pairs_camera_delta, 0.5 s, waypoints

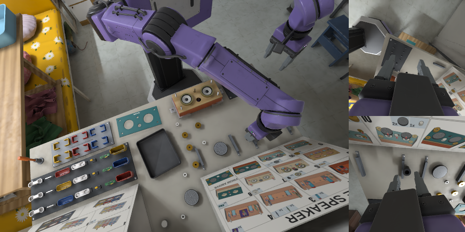R 282 63 603, 11 36 93, -81 57 -12, 40. L 370 -204 621, 10 36 93, 58 74 -35, 63. Base. Camera 685, -11 -36 -93

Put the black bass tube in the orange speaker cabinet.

R: position x=+3 y=+13 z=+31 rotation rx=-0.1 ry=+0.1 rz=+0.0 | L: position x=+2 y=+0 z=+0 rotation rx=+0.1 ry=+0.1 rz=-0.1 | base forward=+0 left=+0 turn_left=+0.0
